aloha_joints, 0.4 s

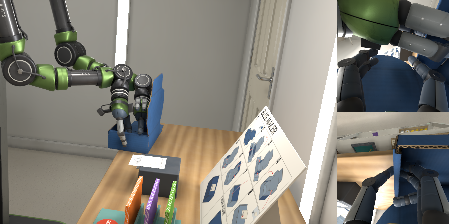R joints -31 6 86 -48 -105 -62, 489 -104 37, 22 -14 -97, 1 99 -14, 6, tips 0 -1 145, 12 23 146, -12 21 147. L joints -12 10 72 50 -69 -86, 536 -88 120, 13 -99 0, 5 1 -100, 66, tips 0 44 146, 12 -40 146, -12 -40 147. Torso joints 697. Base. Camera 722 -1307 503, -7 96 -27, 99 10 9
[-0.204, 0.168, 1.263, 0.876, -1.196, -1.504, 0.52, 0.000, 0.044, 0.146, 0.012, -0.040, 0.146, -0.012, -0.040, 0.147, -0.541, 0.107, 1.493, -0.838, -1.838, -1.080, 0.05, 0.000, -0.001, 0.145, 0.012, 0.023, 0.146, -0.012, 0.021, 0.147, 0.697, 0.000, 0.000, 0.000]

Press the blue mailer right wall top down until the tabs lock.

[-0.167, 0.142, 1.237, 0.986, -1.110, -1.708, 0.75, 0.000, 0.070, 0.141, 0.012, -0.040, 0.146, -0.012, -0.040, 0.147, -0.541, 0.109, 1.491, -0.838, -1.837, -1.080, 0.00, 0.000, 0.007, 0.142, 0.012, 0.019, 0.145, -0.012, 0.015, 0.145, 0.697, 0.000, 0.000, 0.000]
